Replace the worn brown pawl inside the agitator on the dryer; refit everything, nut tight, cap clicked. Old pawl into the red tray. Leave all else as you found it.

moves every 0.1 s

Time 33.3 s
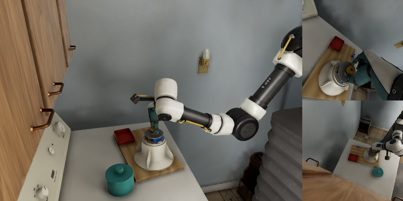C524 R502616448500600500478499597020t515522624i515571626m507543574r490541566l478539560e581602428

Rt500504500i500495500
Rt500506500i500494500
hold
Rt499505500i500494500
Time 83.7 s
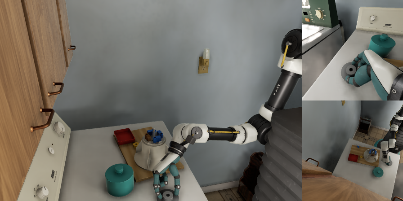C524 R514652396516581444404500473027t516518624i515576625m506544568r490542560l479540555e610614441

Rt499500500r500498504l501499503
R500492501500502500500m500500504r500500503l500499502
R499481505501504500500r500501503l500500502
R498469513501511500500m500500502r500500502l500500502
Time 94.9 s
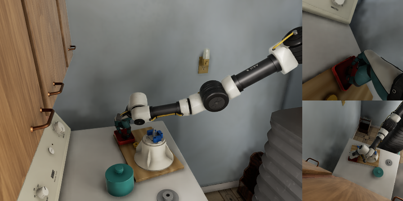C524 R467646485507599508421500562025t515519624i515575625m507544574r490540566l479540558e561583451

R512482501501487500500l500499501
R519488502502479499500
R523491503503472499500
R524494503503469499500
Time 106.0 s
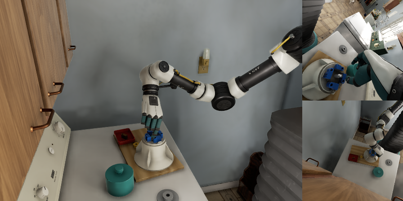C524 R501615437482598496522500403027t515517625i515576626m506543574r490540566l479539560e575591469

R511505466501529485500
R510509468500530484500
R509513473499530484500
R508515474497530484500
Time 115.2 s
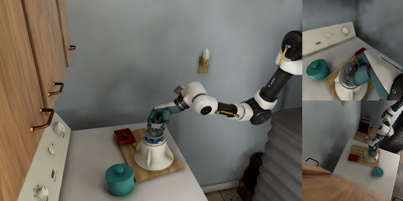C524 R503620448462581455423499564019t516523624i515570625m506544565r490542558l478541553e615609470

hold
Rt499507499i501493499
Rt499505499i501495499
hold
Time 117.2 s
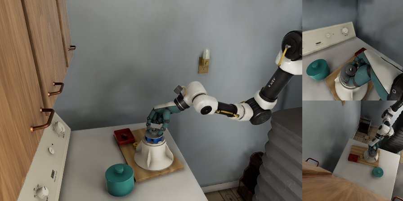C524 R503619448462581455423500564027t516518624i515576625m506544571r490540562l478541555e615609470

R502487502500498499500l500500502
R503477505501496499500r500500502
R499473509503491498500m500500501r500500502l500500502
R494476512505486497500t499500500m500500501
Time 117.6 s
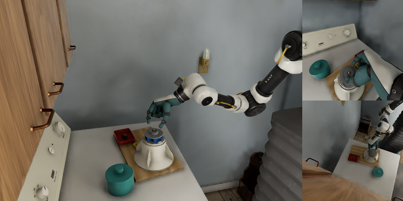C524 R504613450466582454419500559027t516518624i515576625m506544573r490540565l478541557e612604480

R487486515506481496500
R482498516507478496500l500500501
R478507517509473496500r500501501
R477513515511471497500
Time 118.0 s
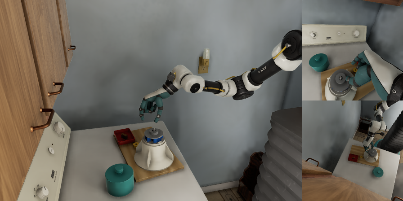C524 R497612458488589456404500528027t515518624i515576625m506544574r490540566l478541558e603591494

R478517513512469498500l501498502
R481520510512469499500
R483521508512468501500l501499501
R485521507512468502500
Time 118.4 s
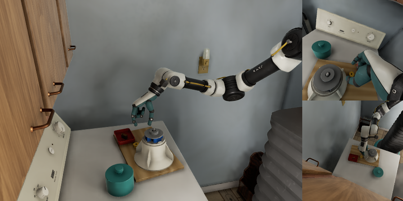C524 R490621463505595469401500485027t515518624i515576625m506544574r490541567l479539560e592590489

R487523507512468503500
R488524506512469505500
R489527505512468506500
R491529504511469507500
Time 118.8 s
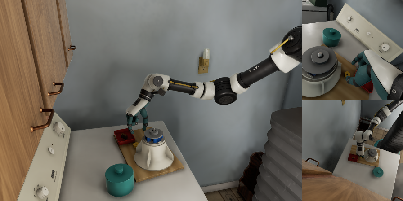C524 R485632466508599487416500445027t515518624i515576625m506544574r490541567l479539560e580590480

R494531503510471507500
R496530502508475507500
R498524501506481506500
R500518500504487505500
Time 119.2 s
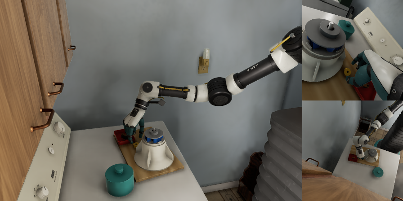C524 R482643467502600498437500422027t515518624i515576625m506544574r490541567l479539560e572587472

R501510500502493503500
hold
hold
hold
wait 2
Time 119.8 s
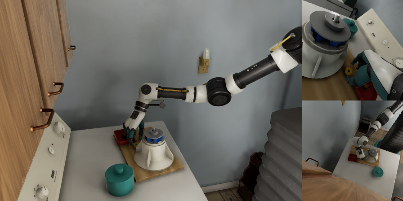C524 R482645468500600499440500420027t515518624i515576625m506544574r490541567l479539560e571587471

R503497500
hold
hold
hold
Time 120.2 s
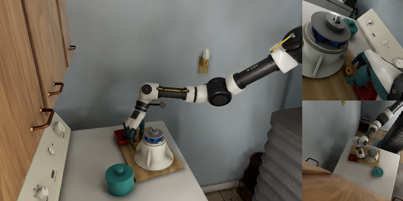C524 R483645468500600499440500420027t515518624i515576625m506544574r490541567l479539560e572587471

R501504499
R501510499
R501512499501501500500
R502509499
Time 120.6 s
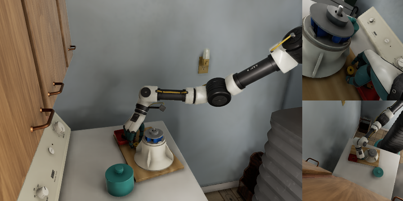C524 R482649468501600500440500420027t515518624i515576625m506544574r490541567l479539560e571587470

hold
R502500500500500501500
hold
hold
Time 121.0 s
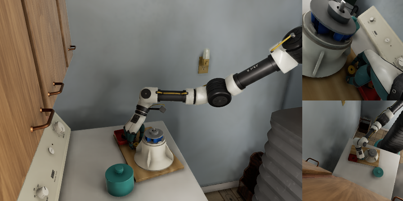C524 R482650468500600500439500420027t515518624i515576625m506544574r490541567l479539560e571587469

hold
Rt500505500i499496500
hold
Ri500496500
Rt500504500i500495500
Ri500495500
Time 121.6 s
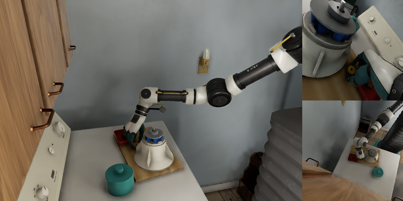C524 R482650468500600500439500420019t515523624i515571625m506543574r490541567l479539560e571587469

Rt500503500i500495500
Rt500504500i500495500
Ri500495500
Rt500499500i500499500
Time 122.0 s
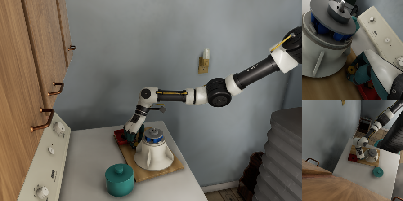C524 R482650468500600500439500420014t515526624i515567626m506543574r490541567l479539560e571587469

Rt500504499i501495499m500500499r500500499l500500499
Rt501510497i502490497m500500497r500500497l500500497
Rt501513497i501488497l501500497
Ri501489497m500500497r500500497
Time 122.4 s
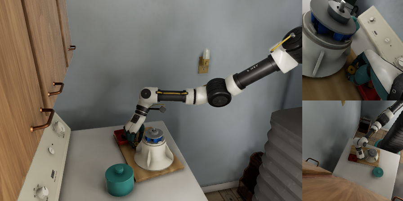C524 R482650468500600500439500420013t515527624i516565625m506544572r490540564l479539557e571587469

Rt501513497i501488497m500500497r500500497l501501497
Rm500500497r500500497
Rm500500497r500500497l500500498
Rt501512497m500500497r500500497l500500498
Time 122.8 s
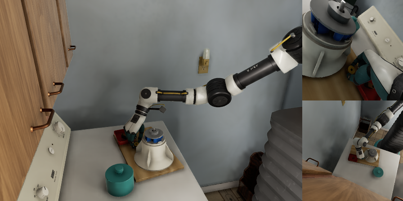C524 R482650468500600500439500420013t515527624i515566625m506544568r490540560l479540554e571587469

R502496499
R502486499500498500500m500500497r500501497l500501498
R502474499500495500500
R503462498500490500500
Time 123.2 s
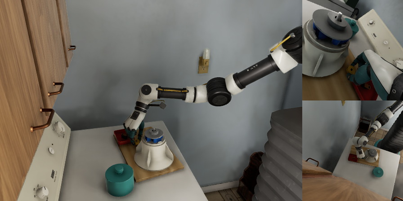C524 R483644468500600500443500418013t515527624i515566625m506544564r490541557l479541552e571587471

R505456495500486500500m500501498r500501499l500501499
R507456493500483500500
R509459491500481500500
R511463489500481500500r499501499
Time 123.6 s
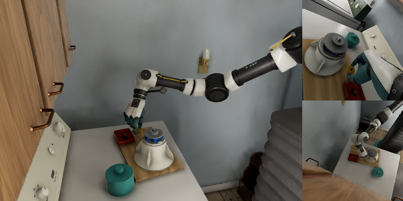C524 R485628465499600500464500407013t515527624i515566625m506545563r490542557l478542551e569583473

R513466487500481499500
R515468485500481499500
R518470483500481499500
R522474479500481500500
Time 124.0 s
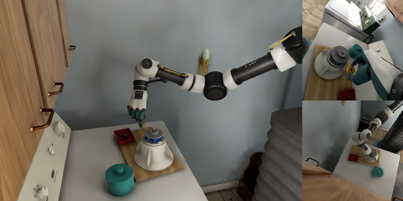C524 R490618460500600500486500401013t515527624i515566625m506545563r490542556l478542551e568581473

R524477476500482500500
R526483474500484499500
R526489474500486499500
R521497479499490499500
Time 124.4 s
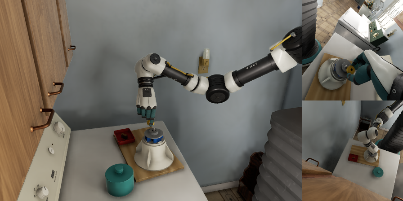C524 R500611450500600501510501401013t515527624i515566625m506545563r490542556l478542551e570584472

R514503486499494500500
R507503493
hold
R501498499500500499500
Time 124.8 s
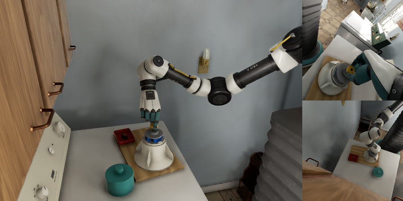C524 R503613447500600500514500401013t515527624i515566625m506545563r490542556l478542551e572587472

hold
hold
hold
R502499499500500501500
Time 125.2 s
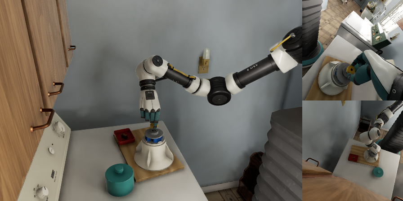C524 R503612447501600500514500401013t515527624i515566625m506545563r490542556l478542551e571586471

R502501500
R501503500
R501504500
R501504499
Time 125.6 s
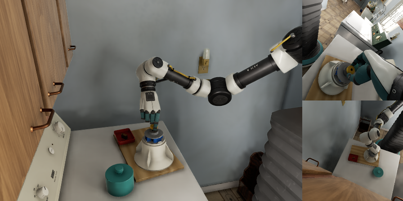C524 R503614447500600500514500401013t515527624i515566625m506545563r490542556l478542551e572587472

R501504499
R501502499
hold
hold
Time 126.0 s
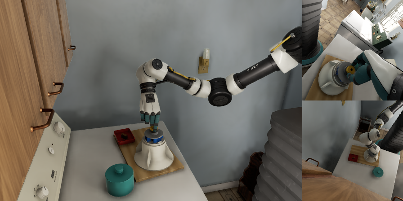C524 R503616447500600500514500401013t515527624i515565625m506545563r490542556l478542551e572587471

R501499499500513501500
R501499499500527501500
R502498500500541500500t499512497i502488496
R501499500500550500500
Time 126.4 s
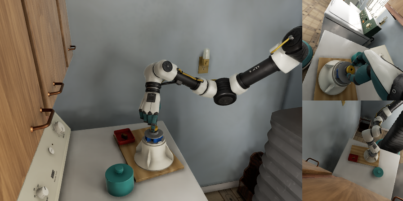C524 R503616447500600500483500402013t515527624i515566625m506545563r490542556l478542551e579590478

R501499499500555500500
R501499499500556501500
R501498499500555501500
R500498499500555501500
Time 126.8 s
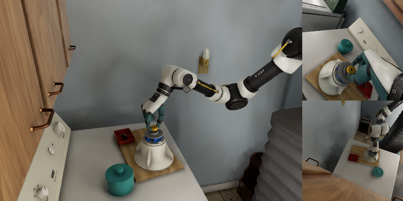C524 R503616447500600500420500439013t514527624i515566625m506545563r490542556l478542551e592597481

R500498499500555500500
R500498500500555500500
R501498500500555500500
R501499500501555500500t502512497
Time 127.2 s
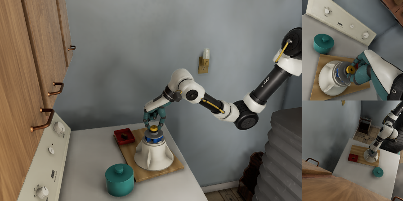C524 R502616448499600499402499519013t514527624i515566625m506545563r490542556l478542551e595608458

R501499500501556500500
R501499500501556499500
R501498499500556499500
R501498499501554499500
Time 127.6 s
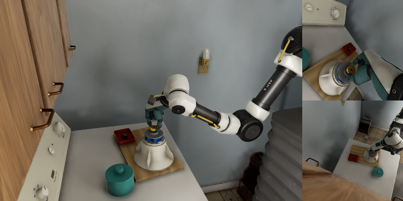C524 R502616448500600499442501581013t515527624i515565625m506545563r490542556l478542551e589607435

R502498499501545500500
R502498499501532500500
R502498500500518500500
R502498500500507500500
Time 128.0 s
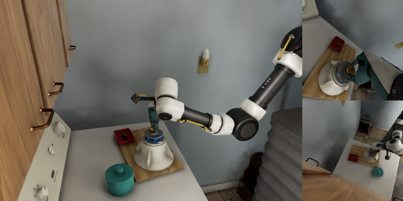C524 R503616448499600500477500597013t514527624i515565625m506545563r490542556l478542551e581602429

hold
R501498499
hold
Rt501507499i501493499
R501498499500499500500t500501500i500499500
R501498499500498500500t500498500i500502500
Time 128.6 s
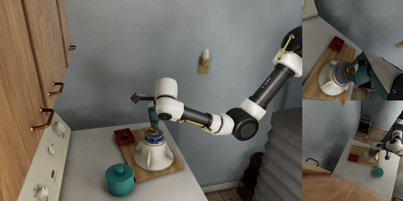C524 R502616448499600500477500597014t515526624i515566625m506545563r490542556l478542551e581602429

R502498499500497500500t500496500i500504500
R502499500500492500500t500495500i500505500m500499502r500499502l500499501
R501499500500481500500t500495500i500505500m500499506r500500504
R501498500500468500500m500498507r500499503l501498505
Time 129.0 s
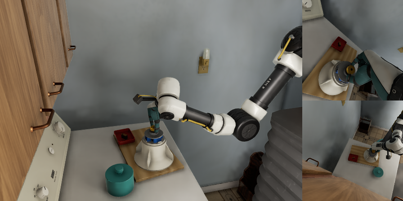C524 R503616448500600500465500594021t514522624i515572625m506544565r490542558l478541552e583603430

R501498499500456500500t501499500m500499507r500499506l501499504
R502498499500448501500m500500505
R501498499500446501500m500501504r500499505l500500502
R501497499501445501500r500500502
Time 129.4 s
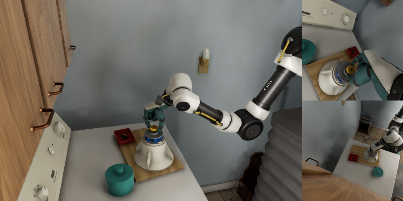C524 R503616448500600500415500553023t515520624i515573625m506543573r490540564l479540556e592609441

R501497499501445501500r500500502l500500502
R501498499500444500500
R501498499499446500500l500500502
R501498499499446500500
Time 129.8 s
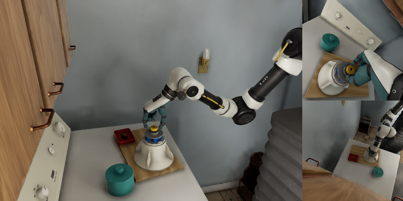C524 R502616448499600501402500481023t515520624i515573625m506544574r490540566l478540558e595605468

R501498498500445499500
R501498499500445499500l501500501
R500498499499446500500
R499498499499446500500
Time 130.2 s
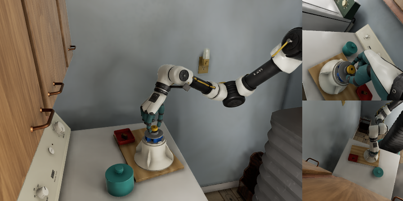C524 R503616448499600501441501419023t515520624i515573625m506544574r490540566l479539560e589593483

R499498499499445499500
R500497499499449499500
R501497499499461500500
R501497499500475500500
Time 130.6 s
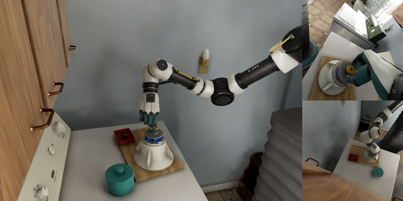C524 R502616448500600500503500400023t515520624i515573625m506544574r490540566l479539560e575588474

R502498499500488500500
hold
hold
hold
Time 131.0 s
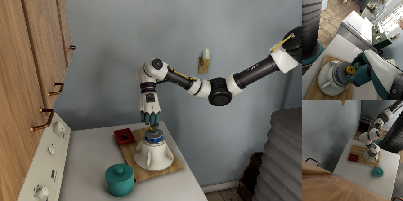C524 R503616447500600499514499401023t515520624i515573625m506544574r490540566l479539560e572587472

hold
hold
R500498499
hold
hold
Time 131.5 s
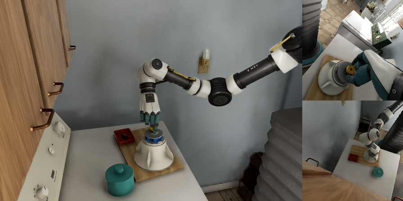C524 R502616447500600499514499401023t515520624i515573625m506544574r490540566l479539560e572587471

R501499499
hold
hold
Rt500505500i500496500
hold
